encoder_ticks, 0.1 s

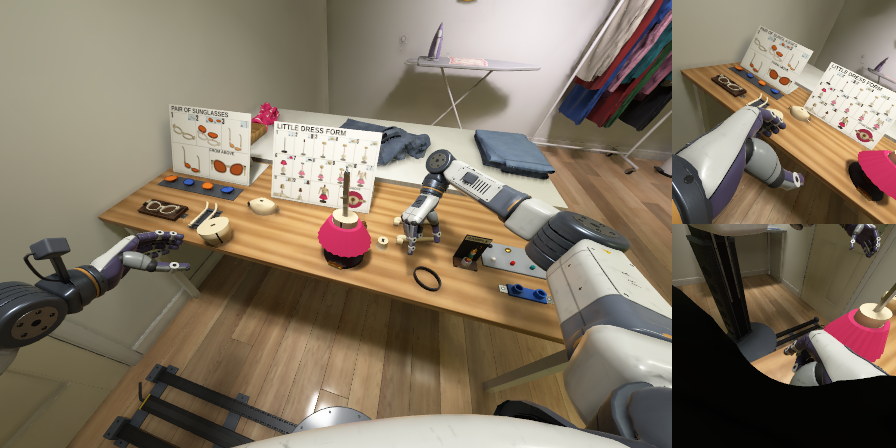R joints 68 44 -70 62 113 -111 -73, 489 -310 121, -48 -16 -87, -28 96 -2, 54, tips 15 -1 125, 15 93 127, 6 43 74, -10 40 66, -21 39 59. L joints -24 63 20 130 60 -39 75, 479 292 211, 34 -74 -57, -91 -42 0, 78, tips 15 0 125, 21 -93 125, 4 -93 125, -12 -94 122, -27 -95 107. Torso joints 639. Base. Head -8 46. Camera 130 -11 612, 69 -10 -72, -14 -99 0
2821,2546,1251,2756,3336,785,1213,54,15,-1,125,15,93,127,6,43,74,-10,40,66,-21,39,59,1775,2761,2280,3532,2729,1605,2902,78,15,0,125,21,-93,125,4,-93,125,-12,-94,122,-27,-95,107,639,0,0,2048,1956,2569

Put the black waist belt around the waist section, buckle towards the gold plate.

2800,2577,1217,2809,3320,813,1108,55,15,-2,124,15,98,126,6,44,75,-10,40,66,-21,39,59,1776,2762,2280,3533,2730,1604,2903,78,15,0,124,21,-93,125,4,-93,125,-13,-94,122,-27,-95,107,639,0,0,2048,1957,2569
